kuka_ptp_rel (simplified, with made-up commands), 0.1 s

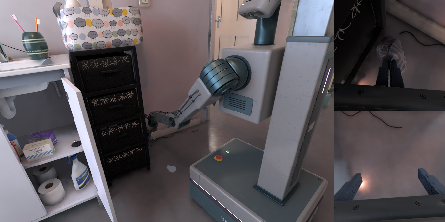R joints 16 13 102 13 -102 3, 583 -320 360, 26 0 -97, 0 -100 0, 110. L joints 42 -8 31 -18 -51 28, 779 168 195, 40 12 -91, 27 -96 0, 3. Torso joints 297. Camera -320 745 967, 74 -52 -42, -60 -80 -6

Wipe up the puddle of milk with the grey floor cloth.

R: PTP_REL {A1 0.07, A2 0.10, A3 -0.05, A4 0.11, A5 -0.02, A6 0.01}
L: GRIP(0.0)
